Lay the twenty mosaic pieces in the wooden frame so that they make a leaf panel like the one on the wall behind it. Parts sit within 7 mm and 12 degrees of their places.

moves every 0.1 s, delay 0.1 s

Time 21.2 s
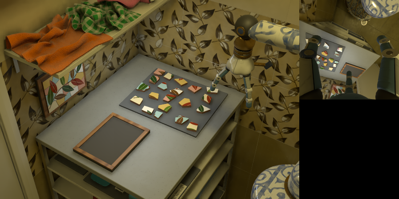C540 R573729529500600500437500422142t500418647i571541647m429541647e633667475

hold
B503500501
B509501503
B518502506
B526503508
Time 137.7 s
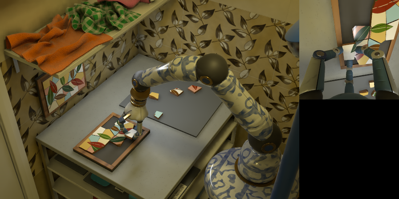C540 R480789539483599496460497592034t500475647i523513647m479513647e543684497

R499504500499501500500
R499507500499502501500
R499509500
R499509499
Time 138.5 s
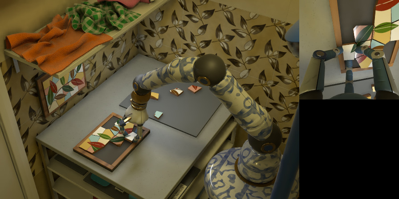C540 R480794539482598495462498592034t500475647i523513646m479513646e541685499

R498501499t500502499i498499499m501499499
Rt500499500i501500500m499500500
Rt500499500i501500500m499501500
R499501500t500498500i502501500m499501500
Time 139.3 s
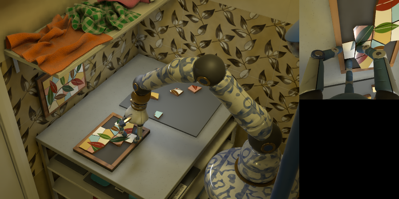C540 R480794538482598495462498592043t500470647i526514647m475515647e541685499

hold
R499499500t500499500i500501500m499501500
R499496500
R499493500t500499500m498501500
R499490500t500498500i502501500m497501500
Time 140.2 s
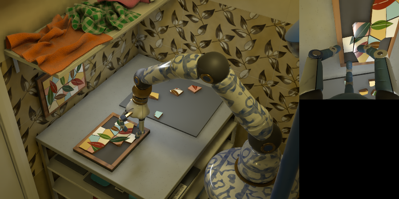C540 R484788543484598495456497590050t500467647i529516647m472517647e545683501

R526493543504484497500
R529495548503482497500
R530498551503481497500
R531499551504481496500e501505524
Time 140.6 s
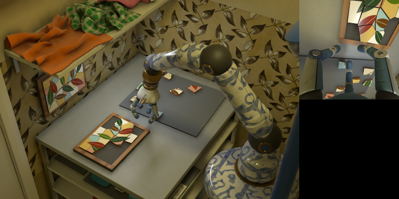C540 R497785563488599496434495575050t500467647i529516647m472517647e547682511

R531500550504481496500e500507524
R530501550503481497500e501508528
R531503552503481497500
R531504551503481496500
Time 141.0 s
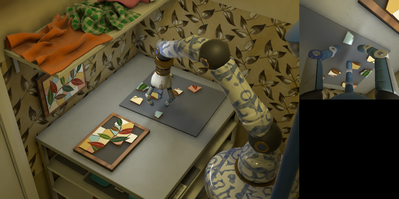C540 R511785586493600497415496553050t500467647i529516647m472517647e548686522

R530505549502482496500
R528506547502483496500
R524508540502485497500
R519509531502488498500
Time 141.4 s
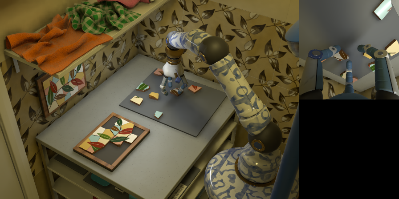C540 R525788607499600498404500527050t500467647i529516647m472517647e550692536

R511509519501492498500
R505508510501496499500
R501505504
hold
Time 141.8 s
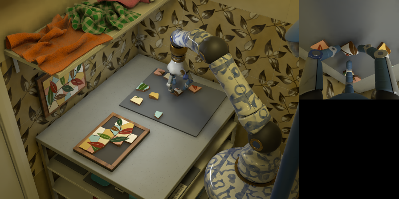C540 R528791611500600499402500522050t500467647i529516647m472517647e550695541

hold
hold
hold
R499506500
R499512500
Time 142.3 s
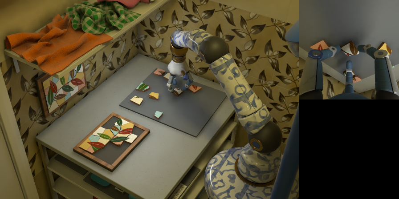C540 R528792611500600499402500522050t500467647i529516647m472517647e550696541

R499513500
R499510499t500503500i497499500m502498500
R499507499t500506500i495498500m504497500
R499504500m504497500
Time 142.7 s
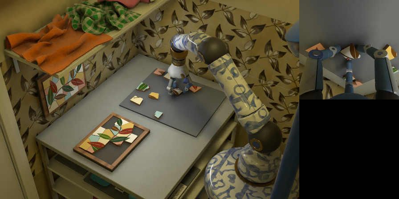C540 R528796611500600499402500522046t500469647i527515647m473515647e550697542

R499502500t500506500i495497500m504498500
Rt500502499i498499499m502499499
Rt500505498i494497498m506497498
Rt500506498i492496497m508495497
Rt500506498i493496497
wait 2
R499499500
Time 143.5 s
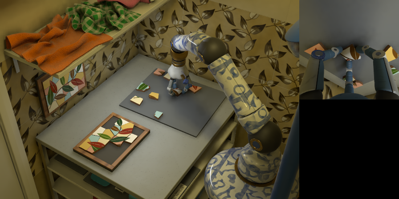C540 R528796611500600499402500522040t500472647i524514646m475514646e549697542

R499496500
R499492500
R498489499
R495489496500498500500
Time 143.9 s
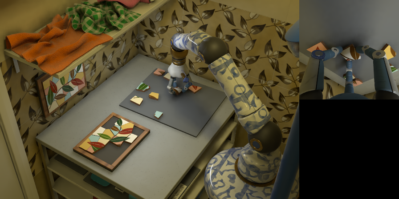C540 R528793611500600500402500522040t500472647i524514646m475514646e550696541

R492490491500495500500e499495492
R484490480500490500500
R475490469501484500500
R468490461502479501500
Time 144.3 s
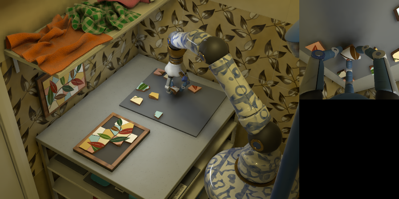C540 R522789603500600500400500507040t500472647i524514646m475514646e550692535

R465492456502477501500
R464494454502476501500
R463496454503475501500
R462497454503475500500
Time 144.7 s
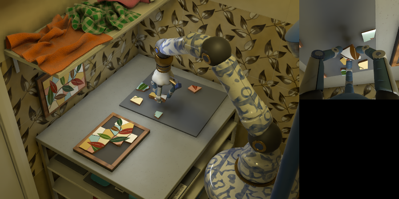C540 R506786584497600504404498471040t500472647i524514646m475514646e550685523

R463497453503475500500
R463498453502476500500e495495479
R463499454503476500500
R462500454503475500500
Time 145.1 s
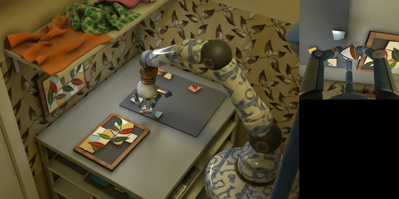C540 R490785564495600508422501438040t500472647i524514646m475514646e547683514

R463500453503475499500
R463501454504476499500
R463503454504476499500
R464504455503476499500
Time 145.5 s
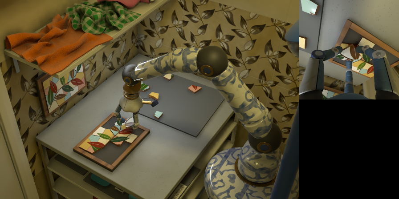C540 R474785545493599511450506414040t500472647i524514646m475514646e543685507

R465505456503477499500
R470506462503480500500
R476507470503484500500
R484508481502490500500
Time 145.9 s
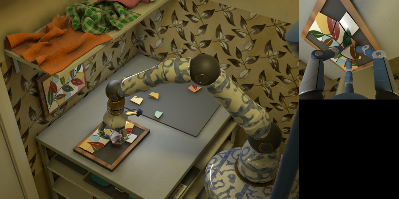C540 R461787529491599513478511403040t500472647i524514646m475514646e537689502

R491508489501495500500
R496505496
hold
R499500500500500500500
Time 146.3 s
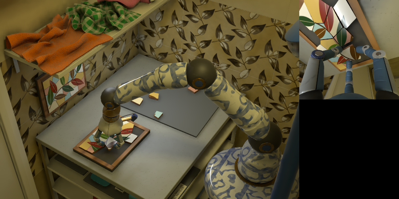C540 R459789526490599514483512402040t500472647i524514646m475514646e535690501

hold
R498501500
R498504500501500500500
R498507500
R499509500
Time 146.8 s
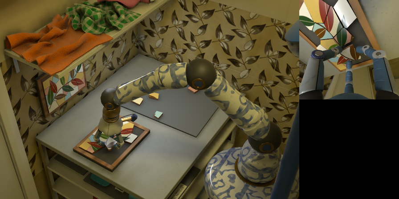C540 R459790526490598515483513402040t500472647i524514646m475514646e535691501

R499511500
R499509500500499500500
R499506500
R499503501500501500500e500500496
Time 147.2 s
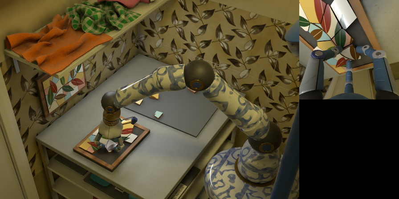C540 R459794526490598515483513402040t500472647i524514646m475514646e534692501

R499502501t500504499i495498499m505496498e500500496
Rt500501500i498499500m502499500e501500499
Rt500499500i501500500m499500500
Rt500499500i501500500m499501500
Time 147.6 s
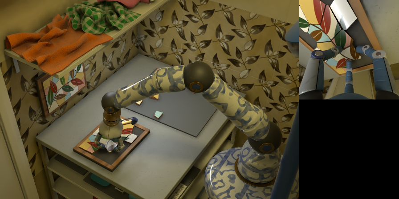C540 R459794526490598515482513402042t500471647i525515647m474515647e533692500

Rt500498500i502501500m498501500
Rt500498500i502501500m498501500
Rt500498500
Rt500498500
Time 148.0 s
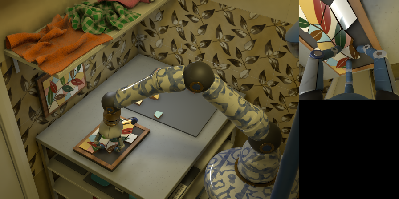C540 R459794526490598515482513402047t500469647i527516647m472516647e533692500

hold
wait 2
R498499500t500499500i501501500
R498497500
R499493500
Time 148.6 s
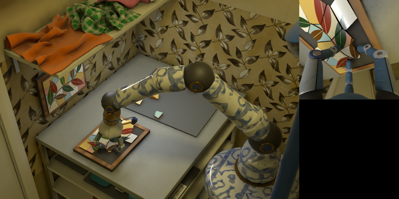C540 R459793526490598515482513402049t500467647i528516647m472516647e534692500

R500490500500501500500t500504500i497498500m503498500
R502490502500503500500t500504499i496497499m505497499
R505491506499507500500t500503500i498499500m502499500
R512492515497515501500t500503499i497498499m503498499
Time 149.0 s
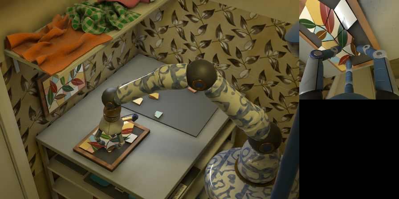C540 R460788528490598515477512403042t500470647i525515646m475514646e536690500

R519492523496522501500t500501500i500500501m499500500
R525493528495528502500
R529496532495531501500i501500500m499501500
R529498533495532501500
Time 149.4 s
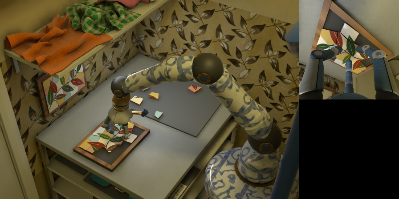C540 R471785539493599511441505419042t500471646i525514647m475514646e541686504

R529499534495533501500
R530500533495533500500
R530501533495533500500
R530503533495533499500
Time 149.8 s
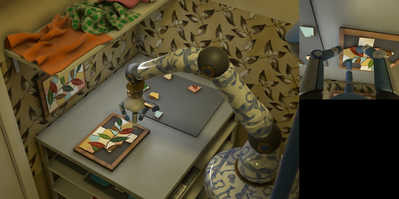C540 R485785553496600506410499457042t500471646i525514646m475515646e546683508

R530503533496533499500
R529505533497533499500
R528507531497531499500
R524509527497527498500e496505510
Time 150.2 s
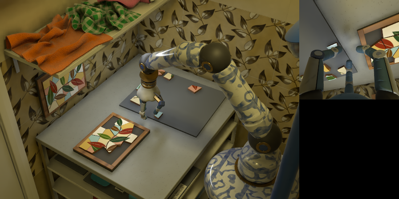C540 R499787567499600502400499505042t500471646i525514646m475515646e547684514

R519509522498522498500
R511509513499513499500
R506508507500507499500
R502505503
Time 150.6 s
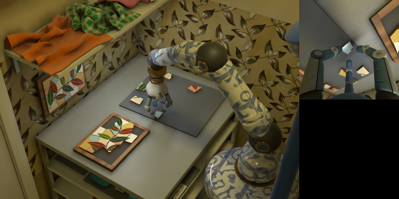C540 R505791574501600499404501529042t500471647i525514646m475515646e545686517

hold
hold
R498501499500500500500
R498502499
R499507499
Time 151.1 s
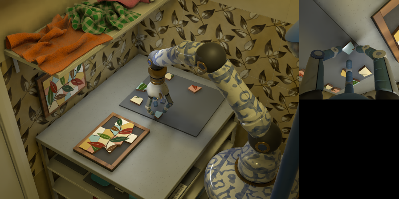C540 R505791574501600500404501529042t500471646i525514646m475515646e544686517

R499512499500499501500
R498513500
R498510500t500503500i498499500m502499500
R499507499t500505500i496498500m504498500
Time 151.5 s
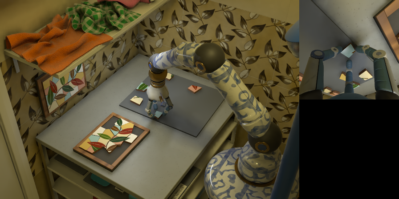C540 R505795574500600499404500528041t500472647i525514646m475515646e543688518

R499504499
R499502500t500505500i496498500m504498500
Rt500500501i496498500m499500500
Rt500499500i496498500m499500500
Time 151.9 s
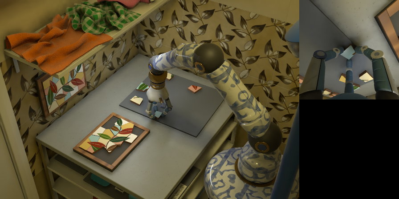C540 R505796574500600499404500528034t500476647i521512647m478513647e543688518

Rt500504499i497498499m504497499
Rt500506498i496498498m506496498
Rt500505498m505497498
Ri496498498m505497498
R499499500
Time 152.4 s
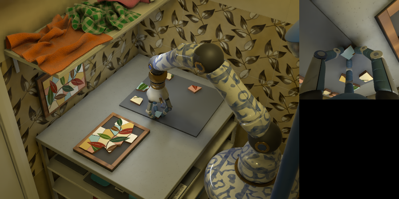C540 R505796574500600499404500528032t500477647i520512646m478513646e543688518

R499496500
R499492499
R498490499
R497489497m505497498
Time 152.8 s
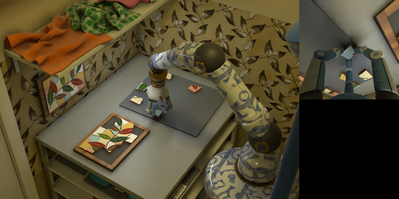C540 R505793574500600500404500528032t500477647i520512646m478513646e544687518

R494488492i495498498
R486487481502501499500m506497498
R478487471503501499500t500504499
R472489461504501499500i495497498
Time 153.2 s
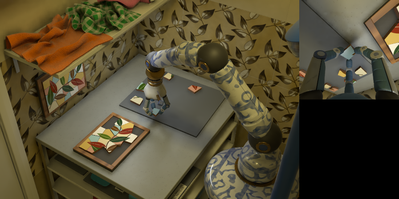C540 R500787566501600502404500529032t500477647i520512646m478513646e545684512

R468491456505501499500m506496498
R466495453505500499500t500505498
R466497453505500499500e492503470
R467500454505501499500e489506470
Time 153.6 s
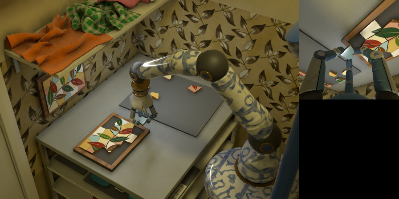C540 R486784547502600510405499530032t500477647i520511646m478513646e542684499

R468503455505501499500
R473506462504500500500
R478509470503500500500
R486510481
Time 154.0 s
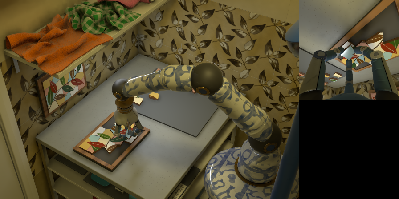C540 R475786531504599516405498531032t500477646i520511646m478513646e537688489

R492509490
R497506497500500500500
hold
hold
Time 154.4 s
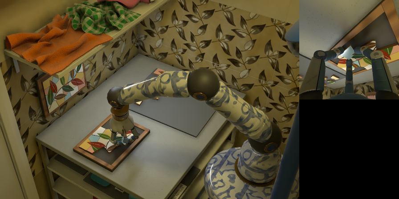C540 R473789529504599517405498531032t500477646i520511646m478513646e535690488

hold
R499504499499502504500
R499507497498503507500
R500510498499502506500
R499512499
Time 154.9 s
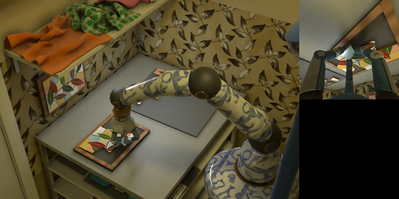C540 R473791528497599515406492533032t500477646i520511646m478513646e537688488

R499509499
R499505500
R500503502
R500502503500499499500
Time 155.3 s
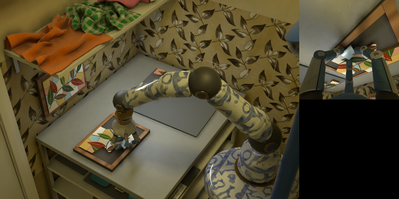C540 R473794528496599515406491533032t500477646i520511646m478513646e536689488

R499501502500499498500i495498498m507496497
R498500500500500496500
R497500499500500495500
R497501499500500495500t500503499i496499499m505497498
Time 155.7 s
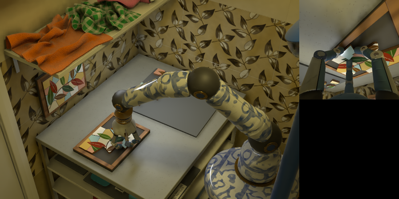C540 R473794529500599515406495533032t500477646i520512646m479513646e535691489

Rt500501500i499499500m502499500
Rt500499500i501500500m499500500
Rt500499500i501501500m499500500
Rt500498500i501501500m498501500
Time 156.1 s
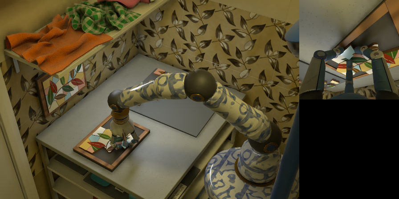C540 R473794529504599515406498533034t500476647i521512647m478514647e534692489

Rt500498500i502501500m498501500
Rt500498500i502501500m498501500
Rt500497500i502501500m499500500
hold
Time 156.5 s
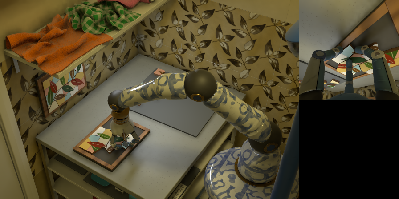C540 R473794529503599515406498533040t500472647i524513647m476515647e534692489

Ri501501500
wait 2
R499499500t500499500i501501500m499500500
R499497500
R499493500
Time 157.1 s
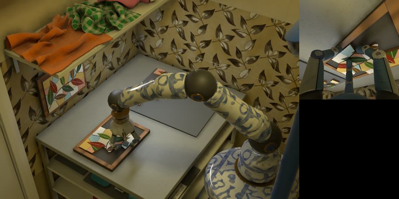C540 R473793529503599515406498533042t500471647i525515647m475515647e534691489

R499490500t500498500i502501500m498501500
R500490503t500498500i502501500m498501500
R502491510i502501500m498501500
R507492523499501500500
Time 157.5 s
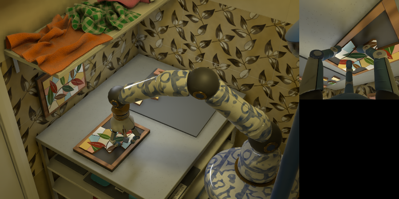C540 R474788531503599515406498533046t500469647i527516647m473515647e536689490

R512492535498501500500
R515494545497500500500
R517496550497500500500e504498526
R518497552497501501500e503500527
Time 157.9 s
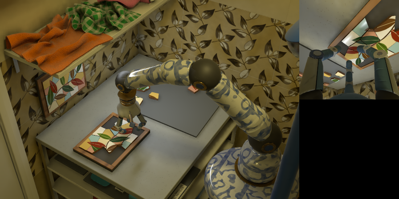C540 R480785549503599511406499533047t500469647i527516647m473516647e538688499

R518499553497501501500
R519500554497501500500
R518501553497500500500
R518502552497500500500
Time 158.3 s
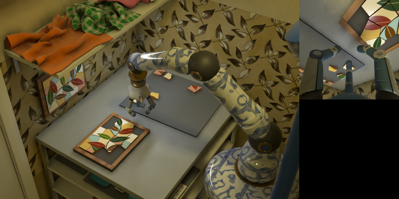C540 R489785572502600506406500534047t500469647i527516647m473516647e539690513

R518504552498501501500
R518506552498501501500
R517507549497500500500
R514508542498500500500
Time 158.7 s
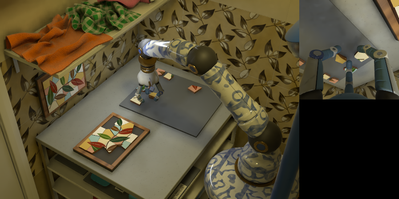C540 R499787596501600500406501535047t500469647i527516647m473516647e539697529

R511509533499501501500
R506509520
R503508511500500500500
R500505504
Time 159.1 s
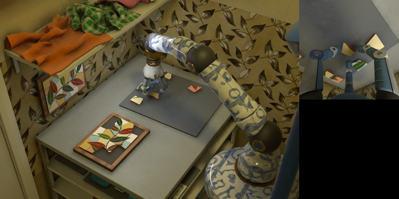C540 R502791604500600499407501536047t500469647i527516647m473516647e540702537

R499502501
hold
hold
R499507500500499500500e497503500
R499513500
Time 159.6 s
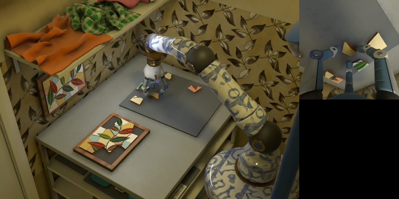C540 R502791604500600499407500535047t500469647i527516647m473516647e539703537

R498514500
R499511500t500503500i497498500m503498500
R499507499t500506500i496497500m505497500
R499504499i496497500
